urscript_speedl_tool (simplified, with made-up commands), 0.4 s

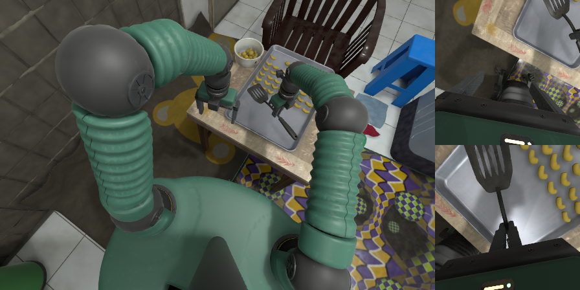R 265 799 462, 0 100 -1, 85 1 53, 8. L -1 637 362, 0 100 0, 95 0 -32, 110. Base. Camera 1475, 0 93 36, 100 0 0

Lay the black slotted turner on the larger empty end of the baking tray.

right: speedl(in_tool([0.012, 0.007, 0.075, 0.01, 0.00, -0.03]), a=5)
right: rq_move(254)
left: speedl(in_tool([0.000, 0.000, 0.000, 0.00, 0.00, 0.00]), a=5)
left: rq_move(0)
set_base([0.000, 0.000, 0.000])
